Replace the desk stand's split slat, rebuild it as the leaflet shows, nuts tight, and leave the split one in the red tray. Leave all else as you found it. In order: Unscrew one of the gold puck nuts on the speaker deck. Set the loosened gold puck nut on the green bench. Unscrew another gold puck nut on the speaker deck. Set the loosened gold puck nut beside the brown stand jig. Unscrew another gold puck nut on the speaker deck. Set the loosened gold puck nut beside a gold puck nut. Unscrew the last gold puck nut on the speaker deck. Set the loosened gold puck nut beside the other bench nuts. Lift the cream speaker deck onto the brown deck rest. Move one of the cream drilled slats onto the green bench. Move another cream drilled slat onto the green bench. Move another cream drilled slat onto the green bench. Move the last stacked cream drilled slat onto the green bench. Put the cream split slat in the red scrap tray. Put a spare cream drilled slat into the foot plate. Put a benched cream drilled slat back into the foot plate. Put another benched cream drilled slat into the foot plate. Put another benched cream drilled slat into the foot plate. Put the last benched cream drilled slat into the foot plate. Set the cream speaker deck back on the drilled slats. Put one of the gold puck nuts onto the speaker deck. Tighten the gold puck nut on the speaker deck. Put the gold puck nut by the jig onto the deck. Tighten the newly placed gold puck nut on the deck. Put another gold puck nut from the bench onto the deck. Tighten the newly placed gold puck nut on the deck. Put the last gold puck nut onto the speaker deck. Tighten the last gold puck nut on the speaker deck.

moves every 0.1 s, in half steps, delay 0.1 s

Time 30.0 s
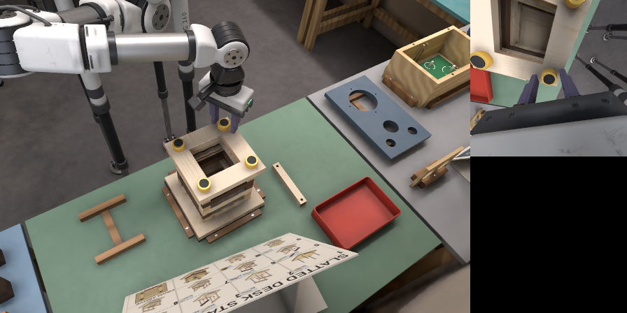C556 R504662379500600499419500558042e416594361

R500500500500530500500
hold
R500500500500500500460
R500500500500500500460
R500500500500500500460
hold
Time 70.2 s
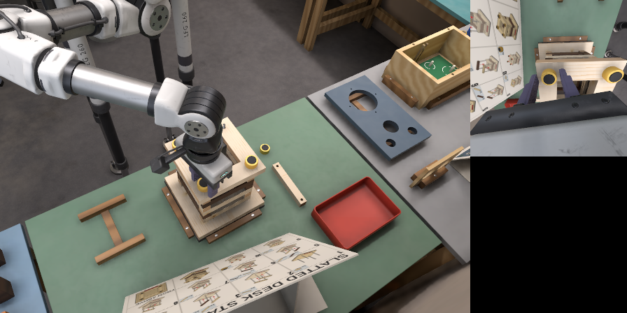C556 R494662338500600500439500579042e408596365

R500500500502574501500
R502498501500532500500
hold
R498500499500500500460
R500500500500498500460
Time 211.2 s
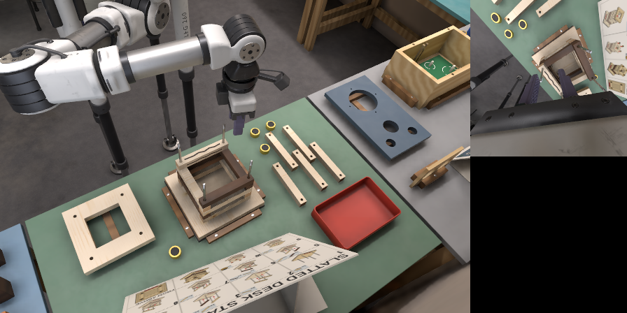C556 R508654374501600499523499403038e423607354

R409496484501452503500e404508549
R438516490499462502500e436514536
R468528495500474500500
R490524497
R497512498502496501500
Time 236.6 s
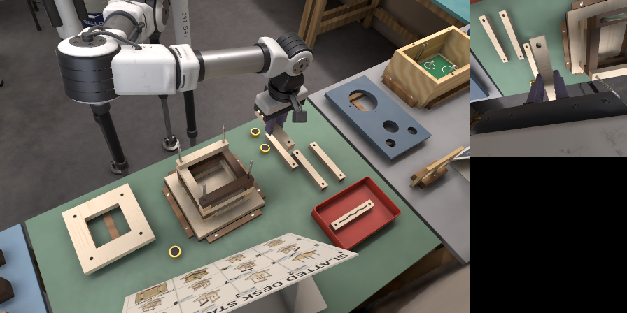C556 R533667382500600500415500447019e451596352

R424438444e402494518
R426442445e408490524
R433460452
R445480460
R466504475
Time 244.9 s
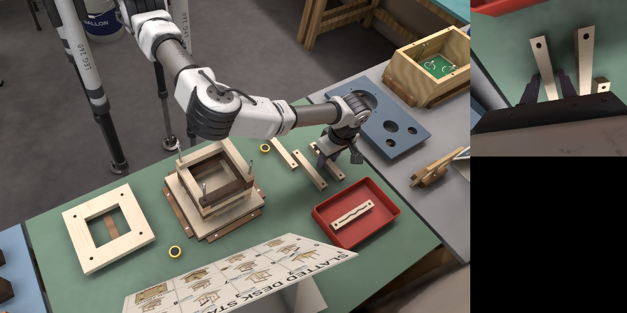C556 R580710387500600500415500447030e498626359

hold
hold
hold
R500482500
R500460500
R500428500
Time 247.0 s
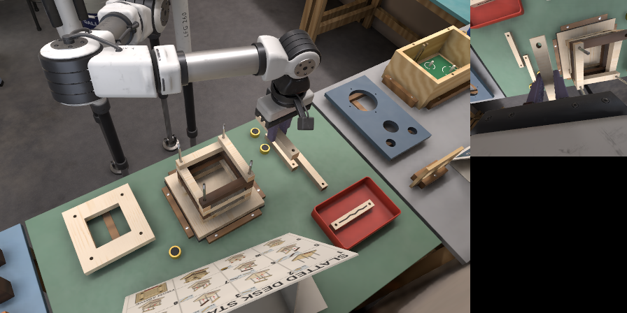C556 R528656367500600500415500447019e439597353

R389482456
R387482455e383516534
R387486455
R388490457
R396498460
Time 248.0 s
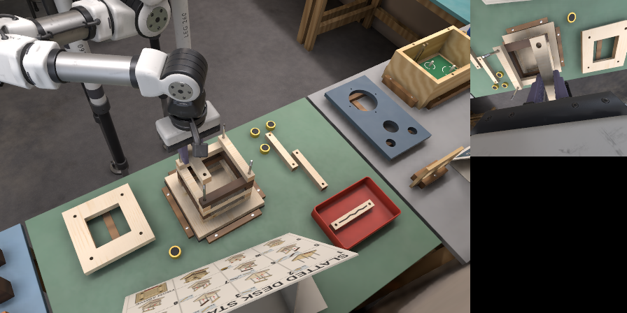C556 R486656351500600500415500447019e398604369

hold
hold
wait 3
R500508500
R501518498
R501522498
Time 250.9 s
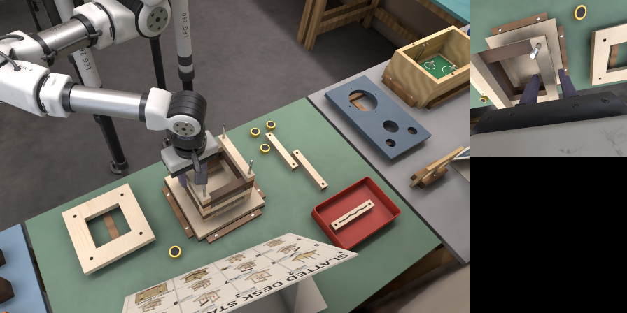C556 R486678350500600500415500447038e397615367

R500462500
R500432500e500474504
R500412500
R505406503
R513414510
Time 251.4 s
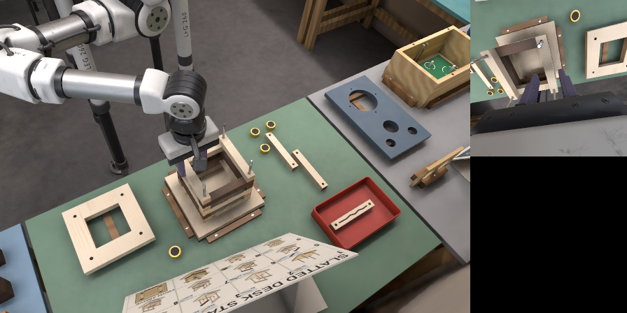C556 R486663350500600500415500447038e397610368

R541438529
R567464548
R588490563
R595506567
R596516570
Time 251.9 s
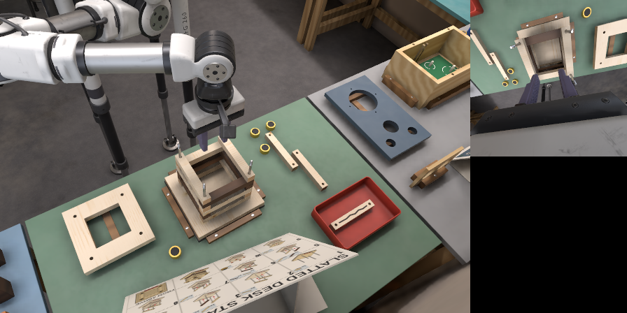C556 R503653362500600500415500447038e413598361

R594522569
R594526569e611494464
R593530566e615500469
R592538565e615502476
R588546563e614508483
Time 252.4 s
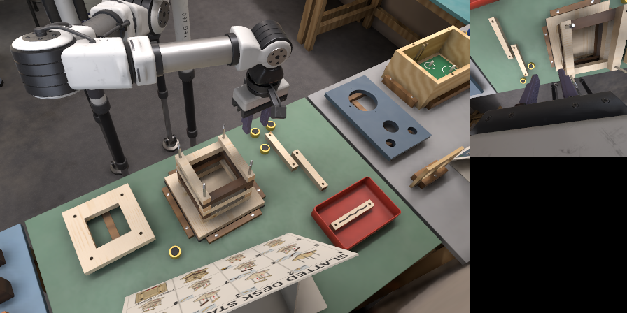C556 R524659378500600500415500447038e434596354

R583558560
R577570554
R565586544
R553596537
R536602526
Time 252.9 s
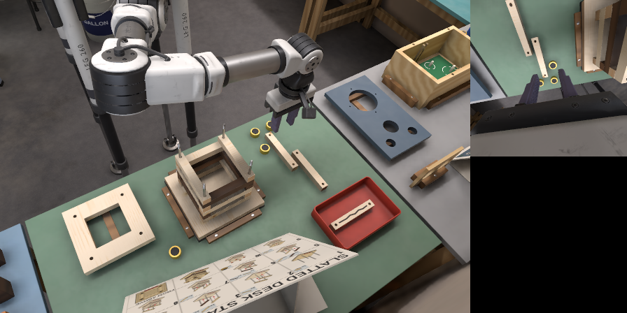C556 R543676391500600500415499447038e462601351

R523598516
R510580506
R505554503
R502528501
hold
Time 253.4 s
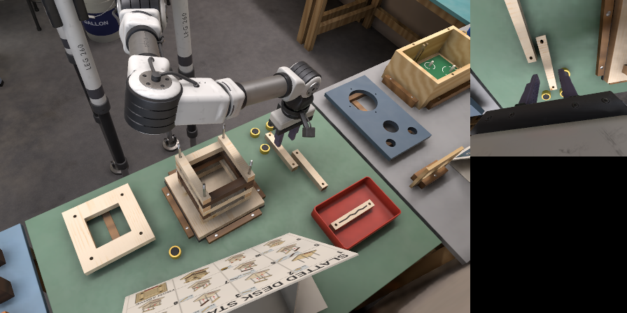C556 R548696394500600500415500447038e472611350

hold
hold
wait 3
R499516502
R499534502502502501500
R501550503
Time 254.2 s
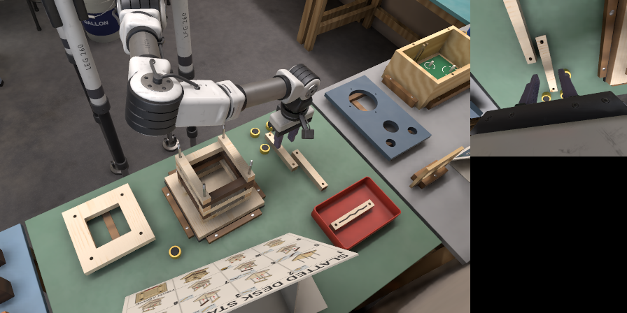C556 R547698394500600500415500447038e473612350

R502552501
R500548500
R500540500
R499524502
hold
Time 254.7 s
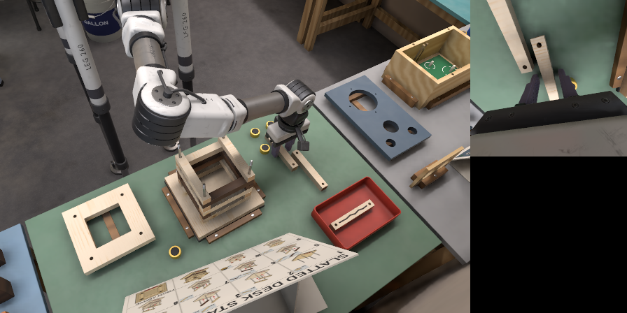C556 R548710395500600500415500448038e475619350

R500500500
R500500500500500500462
hold
hold
hold
hold
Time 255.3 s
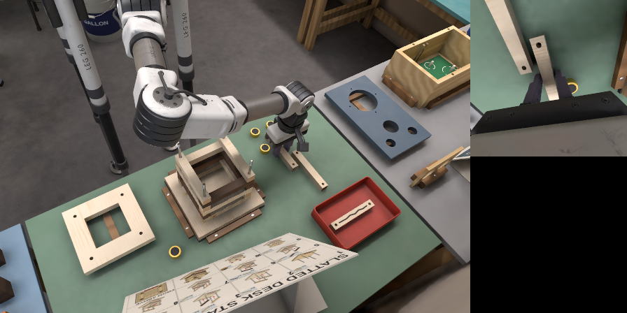C556 R547710395500600500415500448020e475620350

hold
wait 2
R500482500
R500460500
R499428497
R497406498e478454501
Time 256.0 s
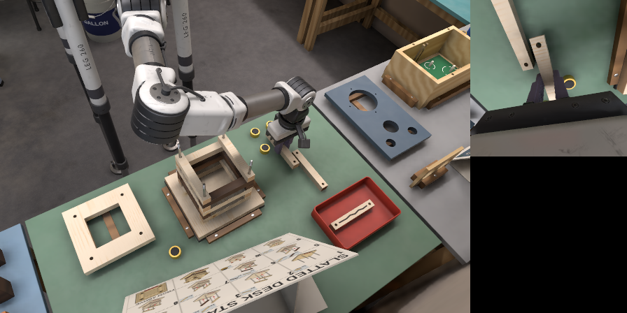C556 R547705395500600500415500448019e474618350

R491390495
R483384494
R471384487
R458390481500492500500
R438402474500462500500
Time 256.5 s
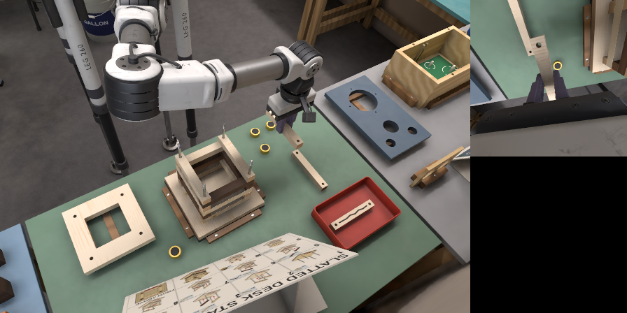C556 R543677393500600500415500448019e466604351

R424412468500426500500
R411428462499408502500e390504501
R403442460499406502500e386522503
R395456457499408502500
R392466455500408500500
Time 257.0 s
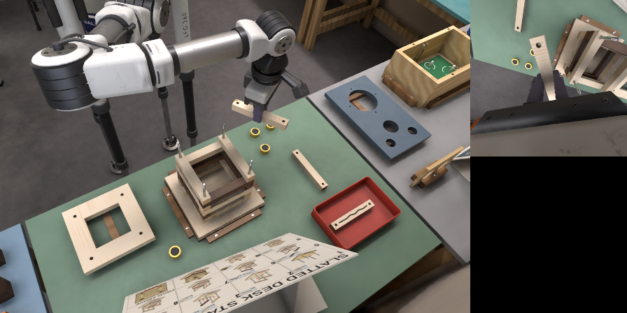C556 R523658384501600500463500407019e441600352

R391474452500400500500
R394480454501396503500
R403490460501410503500e395532542
R415500467499434502500e402500553
R442514476499460502500e430480546
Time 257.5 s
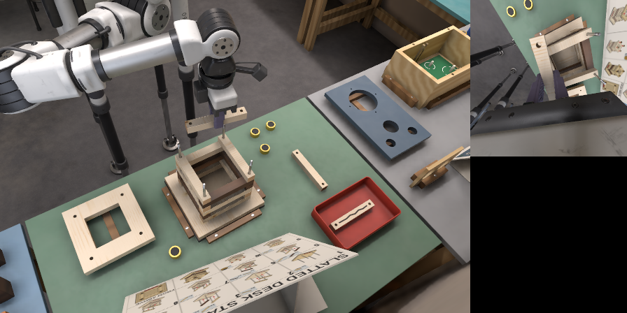C556 R495653373500600500544500410019e407610361

R471524487500480500500e462490528
R490522494500492500500
R497512498
hold
hold
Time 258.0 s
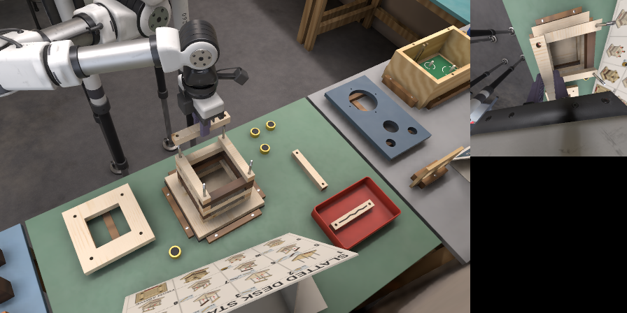C556 R491656371500600500553500415019e401610365

hold
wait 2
R502508501
R502516501
R502520501
R500518500
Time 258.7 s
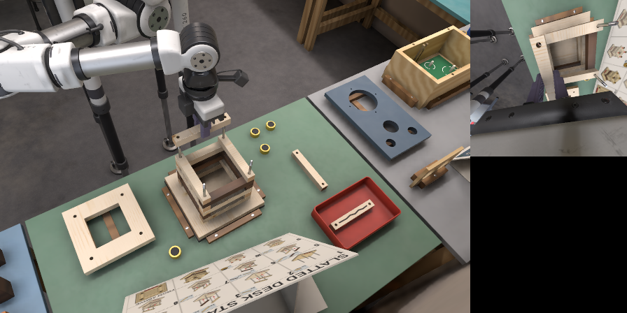C556 R491659371500600500552500415019e401611365

hold
hold
hold
R500516500
R500534500
R500550500
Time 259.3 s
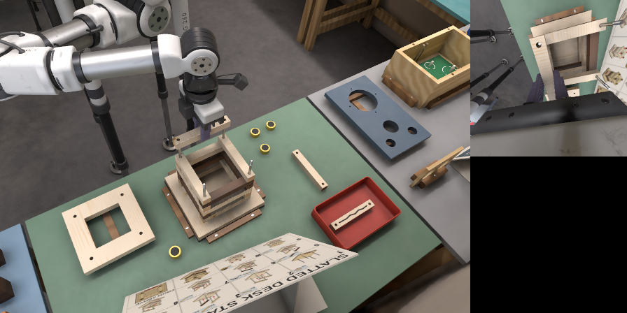C556 R491662371500600500552500415019e401613364

R500550500
R500542500
R502528501500500500519
R502514501
hold
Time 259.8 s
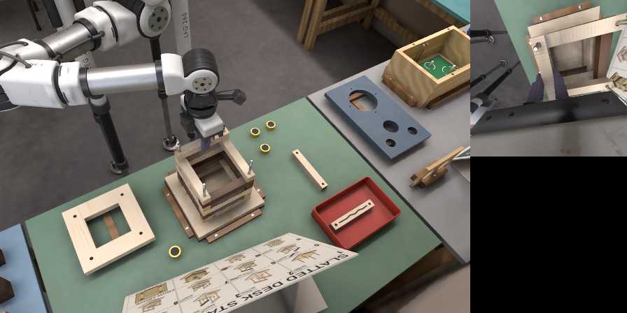C556 R491672371500600500552500415019e401617364

hold
R500500500
hold
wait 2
R500482500
R500462500
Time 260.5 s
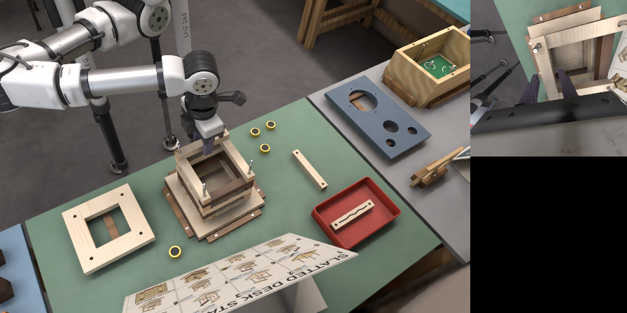C556 R491672371500600500553500415038e401617364

R498434499
R503418499500502500500
R521420501500514500500
R546442505502528501500
R579474508502546501500
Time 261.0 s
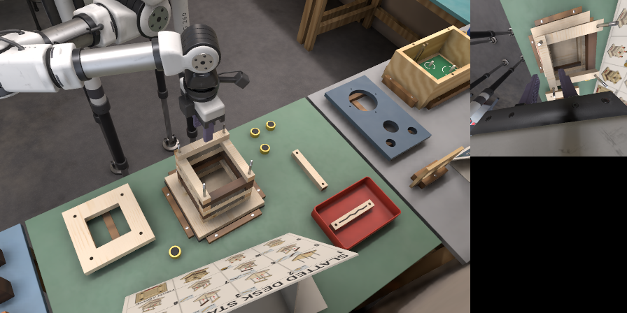C556 R494655372500600500547500412038e406606363

R606500511500560500500
R618520513500566500500
R619530512500564500500
R618536511500558500500e626486469
R618540511498552499500
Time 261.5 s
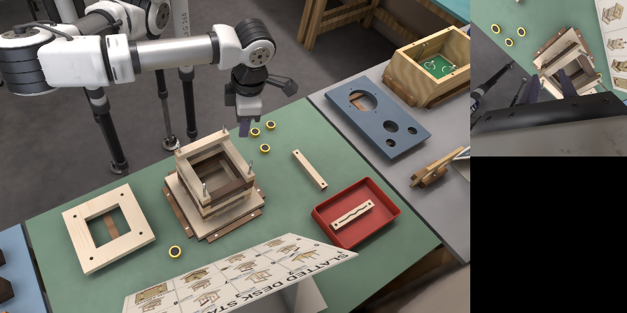C556 R517657374499600500504500400038e429597355

R617544512499550497500
R615548511499552497500
R610554511500556500500
R606562511500560500500
R597574510498560499500
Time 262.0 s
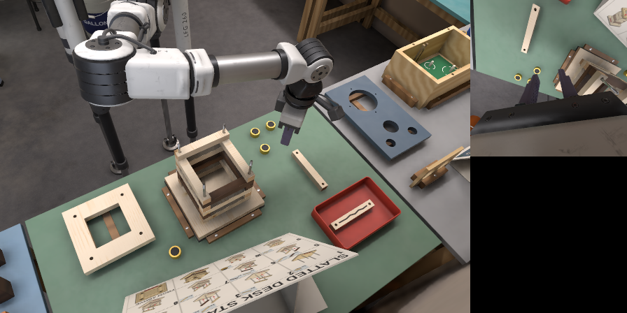C556 R548669377499600500455500411038e465598352

R586586508498560499500
R567596506498554499500
R546598505501548498500
R525582501501536498500
R512558500498524499500
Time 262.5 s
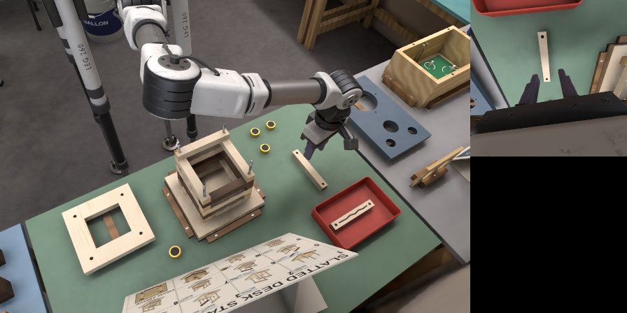C556 R565688379499600500422500438038e481607354

R503530499498512499500
R502512501
hold
hold
hold
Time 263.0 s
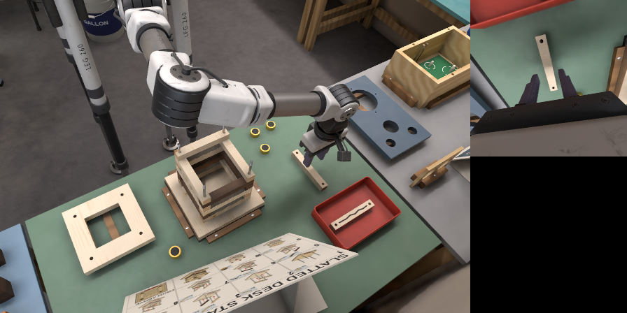C556 R567696379500600500415500447038e484611354

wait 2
R500518500
R499534502
R501550503
R502550501
R502548501
R500540500
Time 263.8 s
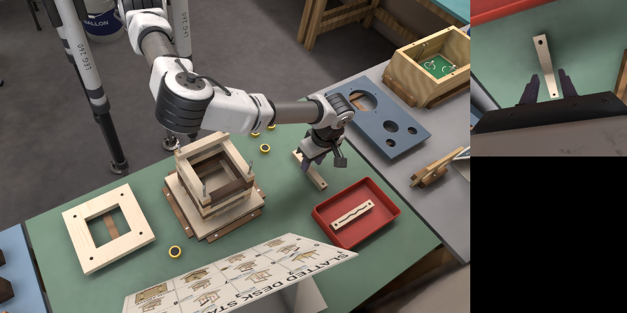C556 R566705379500600500415500447038e485615354

R500524500
R500510500
hold
R500500500500500500462
hold
hold
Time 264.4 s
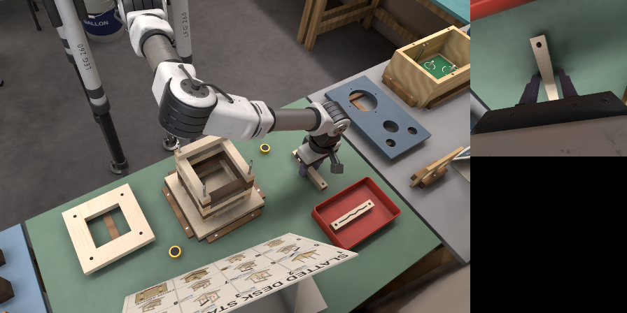C556 R567710379500600500415500447038e486618354

hold
hold
hold
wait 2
R500484500
R500464500500496500500
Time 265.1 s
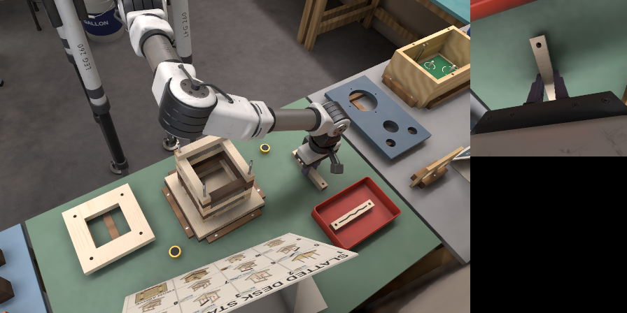C556 R567710379500600500415500447019e486618354

R500434500500482500500
R498414499500468500500
R494396494500458500500
R485390491500454500500
R473390486500450500500
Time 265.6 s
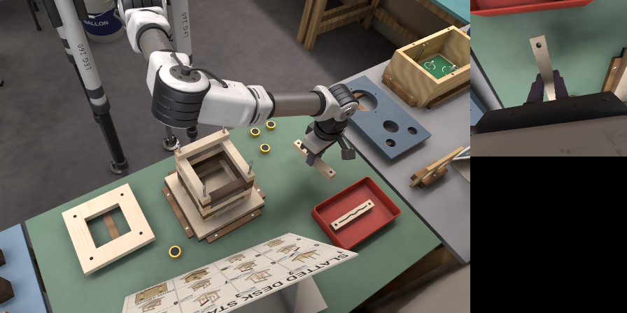C556 R566693379500600500426500432019e483609354

R463394480500448500500e445460495
R449404472502446501500
R436414463502444501500
R425428457500446500500
R417438452500448500500
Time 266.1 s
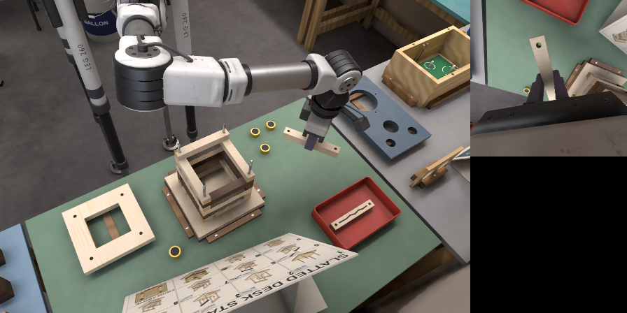C556 R556668373500600500464500407019e468599352

R409452449499450502500
R406462447499452502500
R404470446500452500500
R402474445502450501500
R401480444502444501500
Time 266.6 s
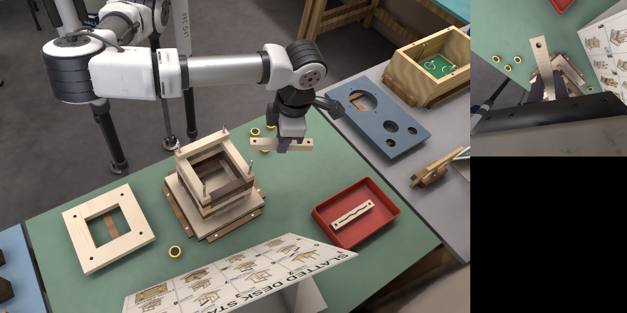C556 R534656361501600500506500400019e443597352

R402484445499440502500
R409492449499450502500
R422502455499464502500
R448518471500478500500
R473526486500486500500
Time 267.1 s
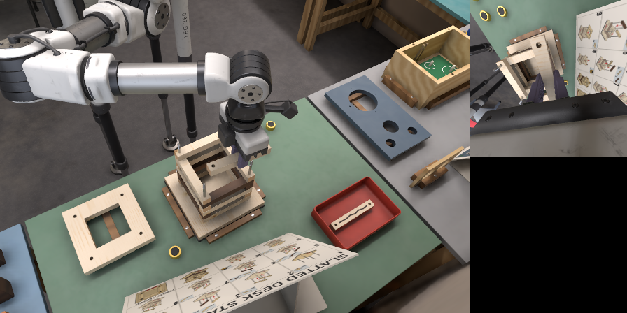C556 R510653348500600500547500412019e421602356

R493520496
hold
hold
R500500500
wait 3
R500506500
